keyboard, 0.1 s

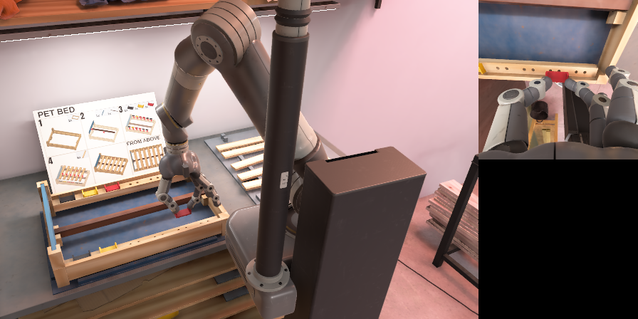R -140 782 964, 5 99 -11, 90 0 44, 23, tips 0 -24 176, 30 95 176, 0 23 178, -30 95 176. Base. Camera 919, 2 54 84, 100 -3 0

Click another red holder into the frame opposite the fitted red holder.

> a20 r1 s13 x15
